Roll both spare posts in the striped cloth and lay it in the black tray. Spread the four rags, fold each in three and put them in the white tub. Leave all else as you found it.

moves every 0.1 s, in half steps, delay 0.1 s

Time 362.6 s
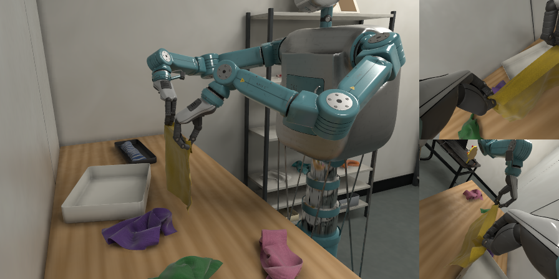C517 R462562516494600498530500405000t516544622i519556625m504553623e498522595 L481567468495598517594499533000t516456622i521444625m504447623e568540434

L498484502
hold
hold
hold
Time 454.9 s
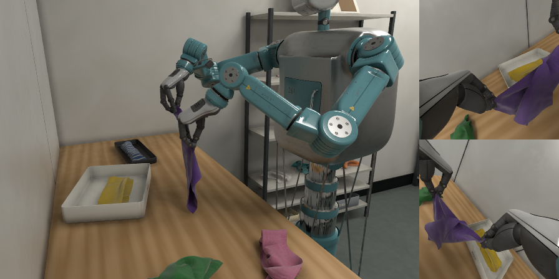C517 R466553517502600493417498444000t514541625i522548625m505549625e498532602 L483565467493597525595499530000t514459625i521451625m504457623e570554437

R484516503498524496500 L500466498482492495500
R486516501498522496500 L498468500484492495500
R488514501500518496500 L500472500486492495500
R492508500500512498500 L500482500490496497500
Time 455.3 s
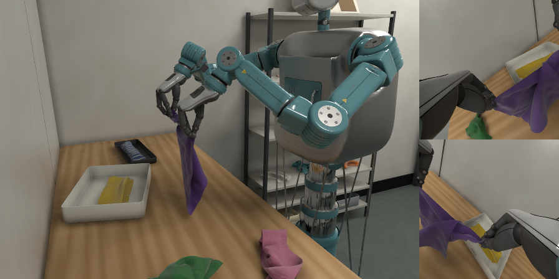C517 R463556518504599491409499458000t514541625i522548625m505548625e498534600 L483559467495599514593500536000t514459624i521451625m504457623e564548438

hold
hold
hold
hold
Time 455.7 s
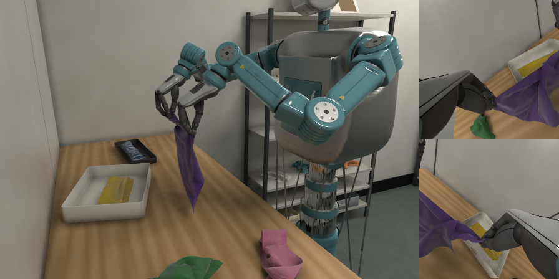C517 R463557518504599490407500462000t514541625i522548625m505548625e498534599 L483557467496599509593500538000t514459624i521451625m504458623e562546439

hold
hold
hold
hold
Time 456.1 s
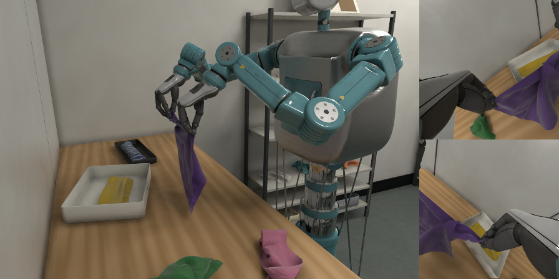C517 R463557518504599490407500462000t514541625i522548625m505548625e498534599 L483557467496599509593500537000t514459624i521451625m504458623e562546438

hold
hold
hold
hold
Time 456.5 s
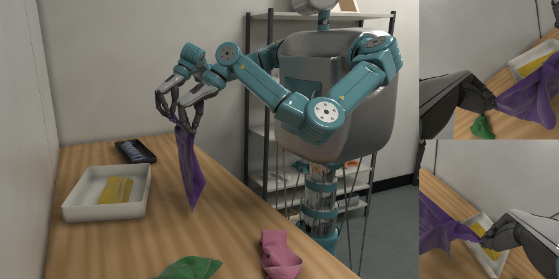C517 R463557518504599490407500462000t514541625i522548625m505548625e498534599 L483557467496599509593500537000t514459624i521451625m504458623e562546438

hold
hold
hold
hold
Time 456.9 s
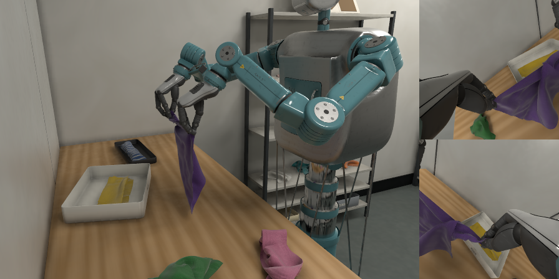C517 R463557518504599490407500462000t514541625i522548625m505548625e498534599 L483557466496599509593500537000t514459624i521451625m504458623e562546438

hold
hold
hold
hold
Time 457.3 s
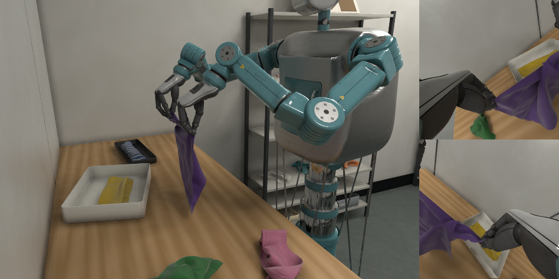C517 R463557518504599490407500462000t514541625i522548625m505548625e498534599 L483557466496599509593500537000t514459624i521451625m504458623e562546438

hold
hold
hold
hold
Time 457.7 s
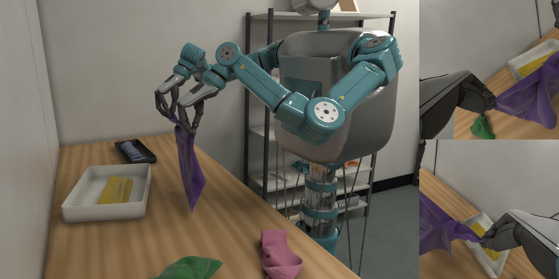C517 R463557518504599490407500462000t514541625i522548625m505548625e498534599 L483557467496599509593500537000t514459624i521451625m504458623e562546438

hold
hold
hold
hold
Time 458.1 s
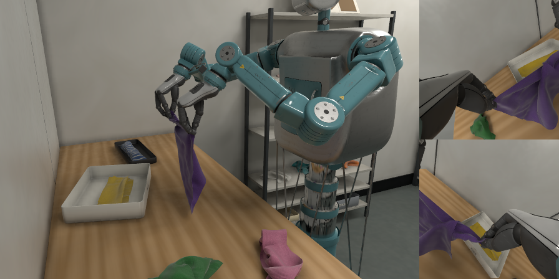C517 R463557518504599490407500462000t514541625i522548625m505548625e498534599 L483557467496599509593500537000t514459624i521451625m504458623e562546438

hold
R508516508494498496500 L505488516498500500500
R515534515486498493500 L512476531496500502500
R521548521480498491500 L516466543494500504500
R523550521478496491500 L518466547
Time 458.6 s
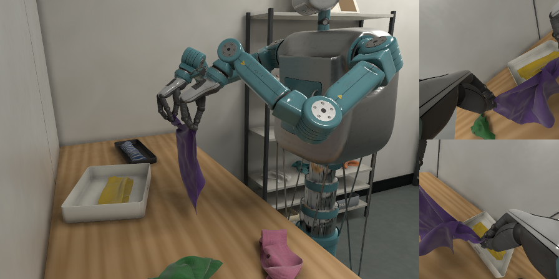C517 R465561519507598484408500461000t514541625i522548625m505548625e500537603 L485554470495600508593502538000t514459624i521451625m504458623e561545440

R527552519477496489500 L521466549494500502500e477482517
R529552519475496487500 L521468549492500502500e477472511
R531552516473496487500 L523472551492498504500e480466505
R533550514471496487500 L525478551494498504500e480464505
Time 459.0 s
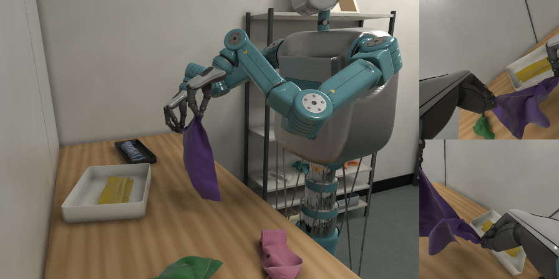C517 R470571522514594470409501459000t514541625i522547625m505549625e507545615 L488548479493600504593506537000t514459624i521451625m504458623e557542443

R536550508469494486500 L525482549494500504500e480466507
R538546500469494486500 L524484547494500502500e480466509
R538542494471496485500 L522486543494500502500e482464509
R538536490473496485500 L522490539494500502500e484466509
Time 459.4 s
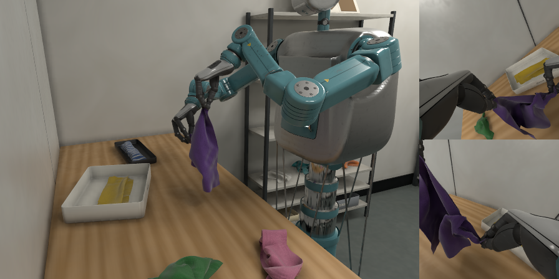C517 R479581523526582450411500455000t514541625i522547625m505549625e515551625 L494543490489599498592511538000t514459624i521451625m504458623e553535444

R535532486477498487500 L520494533494500502500e485474511
R529526486482498491500e517514509 L518496529496500502500e486474509
R518516491488498495500t504520491i498490495m500497497e508506506 L511498517e492480504
R506504498t502504497i500503500m499505499
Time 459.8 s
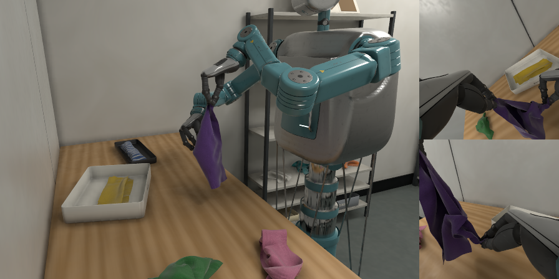C517 R486587520533572438412500453000t513541625i522547625m505549625e521555628 L498542497487599495592514537000t514459625i521451625m504458623e550529446

Rt502493499i500511501m499510500 L500500500
Rt502491500i500516502m500510501
Rt503491500i499513500m500508501
Rt501495500i499506499m500503500
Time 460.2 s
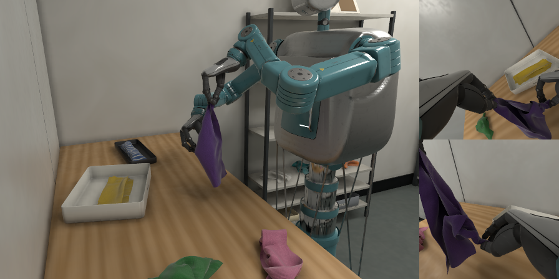C517 R486587520533571438412500453009t515535624i521559626m504559625e521555628 L498542497487599495592514537000t514459625i521451625m504458623e550527446

Rt500499500i500500499
Rt500497500i500501500m500502500
Rt500495500i500504500m500505500
hold
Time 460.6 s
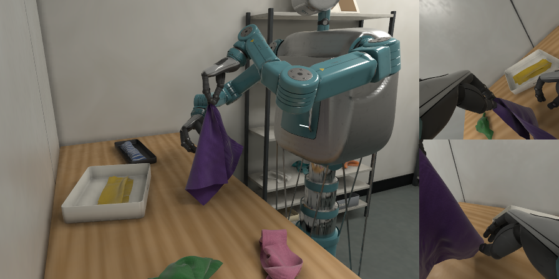C517 R486587520533571438412500453015t515532624i521562625m504561625e521555628 L498542497487599495592514537000t514459625i521451625m504458623e550527446

Ri500503500
Rt500497500i500503500m500503500
Rt500495500i500505500m500506500
Rm500505500
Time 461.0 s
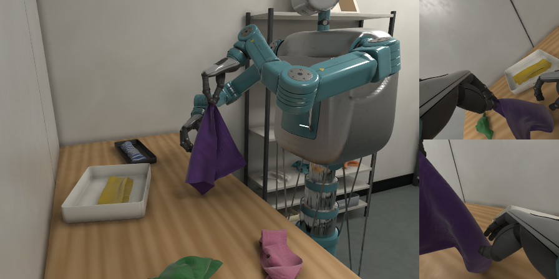C517 R486587520533571438412500453025t515527624i521567625m504567625e521555628 L498542497487599495592514537000t514459625i521451625m504458623e550527446

hold
R498500502t500498500i500502500
R493492514
R485484529t500498500m500501500
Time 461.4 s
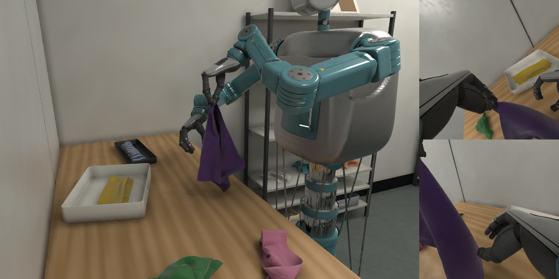C517 R486587520533571438412500453033t515523624i521571625m504571625e521555628 L498542497487599495592514537000t514459625i521451625m504458623e550527446

R482482539
R480486541498498498500
R480494541492494492500
R476504541483492487500
